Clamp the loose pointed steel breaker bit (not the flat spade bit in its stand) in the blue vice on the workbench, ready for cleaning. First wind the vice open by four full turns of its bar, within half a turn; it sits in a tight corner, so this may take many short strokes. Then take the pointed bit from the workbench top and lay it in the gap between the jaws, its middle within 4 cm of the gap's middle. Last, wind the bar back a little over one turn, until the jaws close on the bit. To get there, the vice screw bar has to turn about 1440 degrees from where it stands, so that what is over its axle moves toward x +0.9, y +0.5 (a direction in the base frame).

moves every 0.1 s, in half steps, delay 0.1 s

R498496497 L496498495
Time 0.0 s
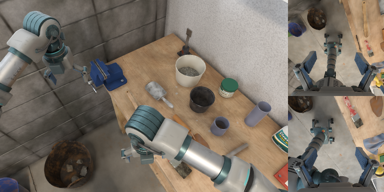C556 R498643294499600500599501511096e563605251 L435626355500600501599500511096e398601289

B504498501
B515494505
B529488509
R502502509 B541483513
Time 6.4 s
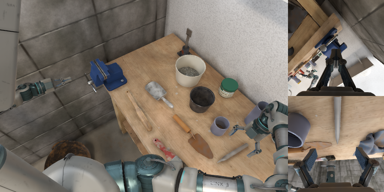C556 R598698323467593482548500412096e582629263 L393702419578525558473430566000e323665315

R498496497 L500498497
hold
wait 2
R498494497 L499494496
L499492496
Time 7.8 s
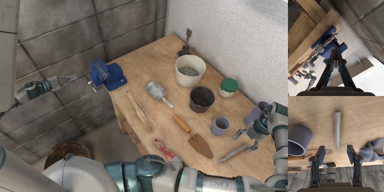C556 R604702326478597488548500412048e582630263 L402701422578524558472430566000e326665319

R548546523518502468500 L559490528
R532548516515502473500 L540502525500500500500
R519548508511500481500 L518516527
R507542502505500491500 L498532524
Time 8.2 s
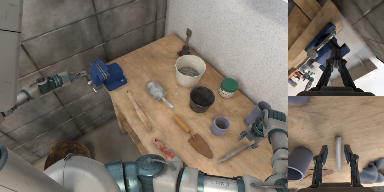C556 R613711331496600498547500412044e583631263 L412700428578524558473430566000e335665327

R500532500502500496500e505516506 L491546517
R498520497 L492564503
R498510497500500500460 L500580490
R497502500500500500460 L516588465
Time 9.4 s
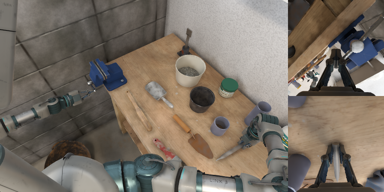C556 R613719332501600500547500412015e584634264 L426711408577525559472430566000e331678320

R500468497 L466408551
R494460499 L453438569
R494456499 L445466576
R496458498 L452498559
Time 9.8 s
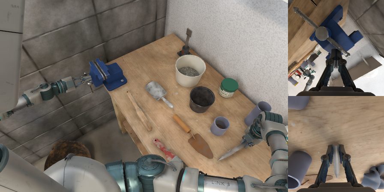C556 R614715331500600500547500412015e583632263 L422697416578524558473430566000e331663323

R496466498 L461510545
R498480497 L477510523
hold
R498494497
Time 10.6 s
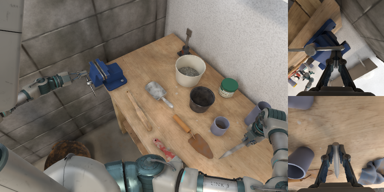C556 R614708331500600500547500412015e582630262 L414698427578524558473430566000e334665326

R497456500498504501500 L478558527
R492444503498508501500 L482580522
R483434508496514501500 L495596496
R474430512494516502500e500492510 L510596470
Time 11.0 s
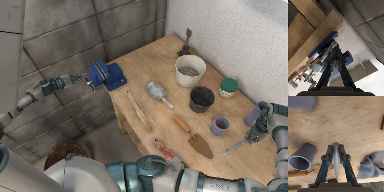C556 R614701331500600500544500410015e581628261 L411708431578524557473430566000e339673328

R460438521494516502500e501492514 L528580441
R451450528495516504500 L543554419
R443466534494518502500 L555520404
R438476535496518501500 L556476406
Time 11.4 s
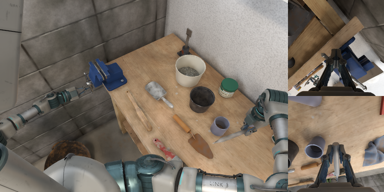C556 R604688337498600495531496405015e581625263 L418725419578524558472430566000e338685322

R438484535497516502500 L545434425
R438486535495516504500 L534406446
R438486535495516504500 L517388477
R438486535497516502500 L496388508
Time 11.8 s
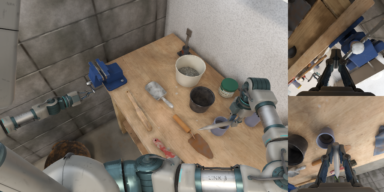C556 R591685346497600492519492402015e582624270 L425712407577524559472430566000e330679318

R435486537497518502500 L470408543
R435486537495518504500 L453436569
R434486539495516504500 L442468585
R434486539494516502500 L437506589
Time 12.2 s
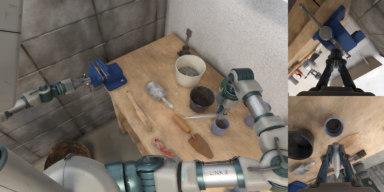C556 R578683354494599489506490401015e584626279 L419697417578524557473430566000e329664322

R435486537494516502500 L446550574
R434486536497516502500 L458580553e546558523
R431486535497516502500 L474602522
R431488535495516504500e503558566 L492604493
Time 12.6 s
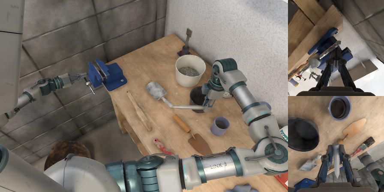C556 R564681362492599487494486401015e585632291 L411708430579524557473430566000e337670327

R445490527497514502500 L506580472
R458490517498510501500 L518548461
R467490510500510503500 L523532454
R470494510498510504500e490578553 L525530453
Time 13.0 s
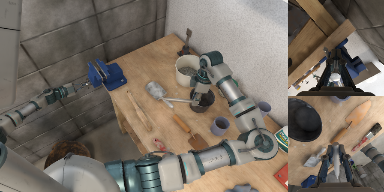C556 R553680369490598485485483403015e585645303 L413722425578523558472430565000e339682324

R470494513497508502500e485556549 L525518453
R467492513498506501500e489524541 L526500455
R466488511500506500500e490506533 L526490455
R467490510500506500500e490502530 L527488454
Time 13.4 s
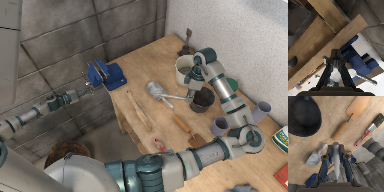C556 R547680372488598483479481404015e583655311 L417725417577524558472430566000e336685320

R464490513500506503500e489502531 L527478454
R452490519498512504500e481504545 L531450448
R437490526497516502500e474506555 L531416451
R430490524497516502500 L520392470
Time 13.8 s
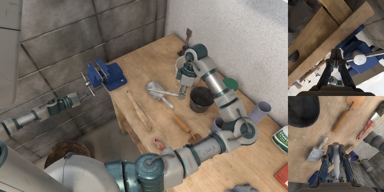C556 R537679376486597482472479406015e580655318 L422719408577525559472430566000e331683317

R430490521497516502500 L500388500
R430492521497516502500e468502553 L477400536
R428494525497516502500e470490546 L458426563
R426492525498518504500e469482544 L444456584
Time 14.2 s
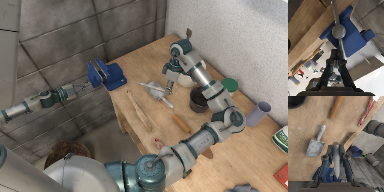C556 R522678382483597481461476411015e574656330 L421700410578525557474430567000e327666320

R426492522498518504500e467482543 L438494590
R425494520497516502500e465492543 L441538581
R425496520497516502500e458498547 L454570561
R425496520495518504500 L469596532
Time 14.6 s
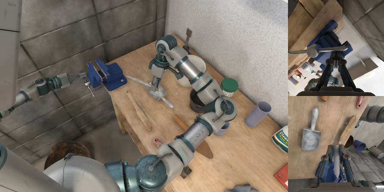C556 R507678387479596480450472418015e567653339 L412701426579524556474430567000e333665325

R425496520495518504500 L487608500
R423494519497516502500 L510598464
R424496516497516502500 L531574436
R425496515498516504500 L547544413
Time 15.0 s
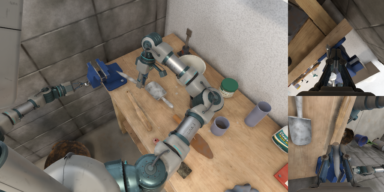C556 R491678392476595479441468426015e557653348 L411721425578523558472430566000e338679325

R427496516498516504500 L555512402
R428496515497518502500 L551462412
R428496515497518502500 L543430429
R428496515498516504500 L532402453
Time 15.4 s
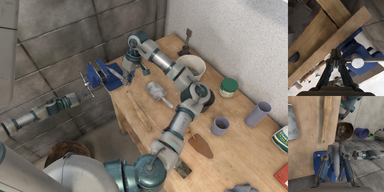C556 R475679396472594479432465436015e547654356 L420721409577525559472430566000e331683317

R430494514498516504500 L514388482
R433496519497518502500 L489392519
R434500529498516501500 L466414551
R434504536500512503500 L450444576
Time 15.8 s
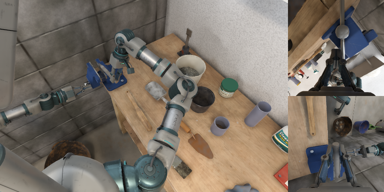C556 R460679401468593479425462446015e536653362 L421702408578525558473430566000e326668318

R440504536 L442472588
R450506536 L444510578
R459504532 L455534563
R471502525 L467544543
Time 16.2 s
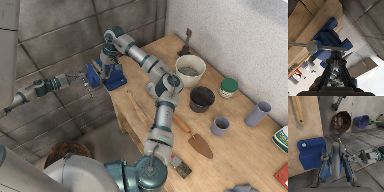C556 R448681409467592480423461449015e522653366 L411699424579524556474430567000e331663323

R482500519 L475540527
R489498509 L486524511
R497496500
hold
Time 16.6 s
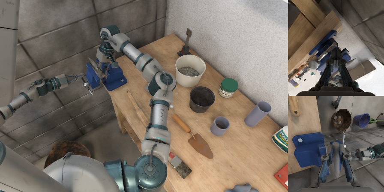C556 R444682413467592480423461449015e515652367 L407706429578524558473430566000e335670325

hold
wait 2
R502494496
L503496498
hold
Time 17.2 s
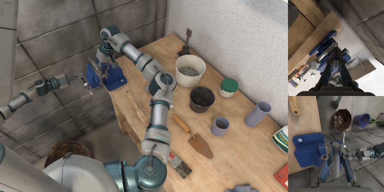C556 R444682412467592480423461449015e516652367 L407706429578524558473430566000e335670325

R503496498
hold
hold
R502500493500502500500 L502486493
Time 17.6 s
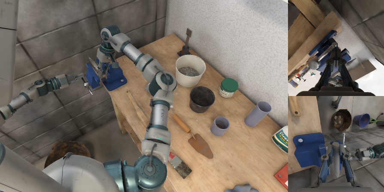C556 R444682412467592480423461449015e516652367 L407706429578524558473430566000e335670325

R507506489 L506474488
R509514488 L511464479
R510518490 L516460472
R507520492 L522462463
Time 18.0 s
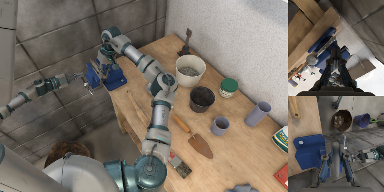C556 R445684411467592480423462450015e518654367 L408702427578524558473430566000e333667324

R505520496 L530466454
R503520498502500499500 L538480441
R503518500 L543494431
R502514503 L542520430
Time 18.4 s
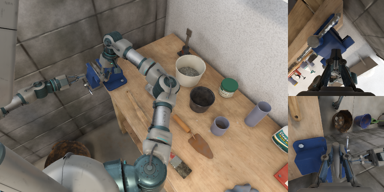C556 R446690411468592480422462450015e520656367 L414696418578524558473430566000e328663321

R502512503 L540548434
R501506502 L532572453
L516588475
L496592505
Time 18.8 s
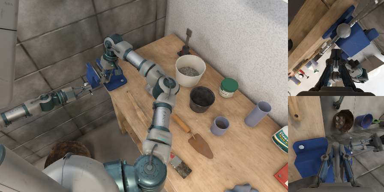C556 R446693412468593480422462450015e519658367 L422706405578524558473430566000e326671317

L481598527e535570503
L463570557e538542516
L450544576e542520528
L442508588
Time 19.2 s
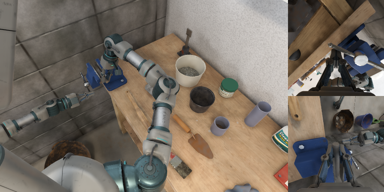C556 R447693411468593480422462450015e519658367 L421721409578523557473430566000e332685317

R500496500 L443470587
L454434568
L468406547
L487388520
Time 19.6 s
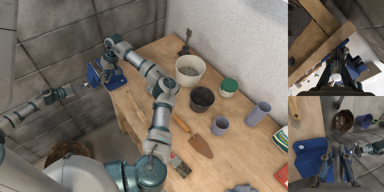C556 R446693412468593480422462450015e519658367 L410722425579524557473430566000e338681324

L510386490
L530406457
L545428435
L558460418
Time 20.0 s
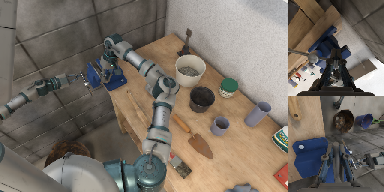C556 R446693412468593480422462450015e520658367 L410701425577525558473430566000e332667323

L562496410
L554536420
L542568437
L526592462
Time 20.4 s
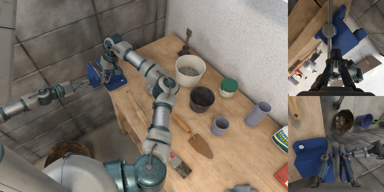C556 R446693412468593480422462450015e520658367 L421699410577524559472429565000e327666319

L512604486
L484594522e532574498
L467580548
L454552571
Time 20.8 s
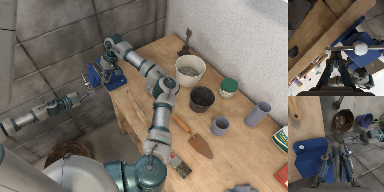C556 R446693412468593481422462450015e520658367 L423718407578523558473429565000e331683317

L445528583
L447494579
L456468564
L468456547
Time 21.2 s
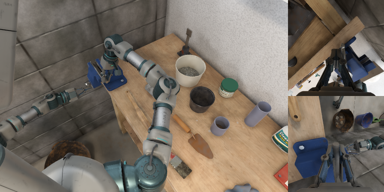C556 R446693411467593481421462451015e520658366 L414725422579524557473430566000e338686321

L479456532
L487458520
L493464513
L496466508
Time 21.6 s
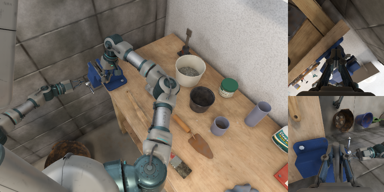C556 R446693411467593481421462451015e520658366 L409718429578524558473430566000e339681325

L498470504
L500472500
L502476499
R502492499 L502480499
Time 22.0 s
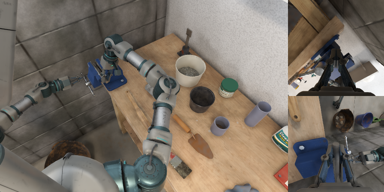C556 R446693411467593481421462451015e520658366 L409711431578524558473430566000e338677326

R502488499 L502482499
hold
L502490496
hold
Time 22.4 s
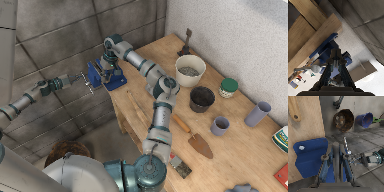C556 R446693411468593481421462451015e520658367 L409709431578524558473430566000e338676326

hold
R502488499501496502528 L500510497
L499522496
L493520491
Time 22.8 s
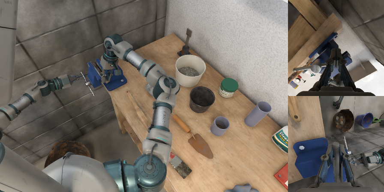C556 R446693412468593481421462451018e520658367 L409709431578524558473430566000e338676326

L482506486500500500540
L468498479500500500540e479494486
R499496496500500500515 L460496468500500500540
R502486493 L452490461500500500540
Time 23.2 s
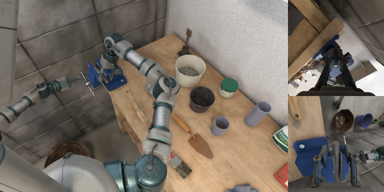C556 R447692412468593480422462450043e520657367 L405712428578524558473430566012e335677323

R506472488500500500540 L450488455500500500540
R509454483500500500538 L449484451500500500540
R511438479 L454482450500500500531
R514426476 L463480455
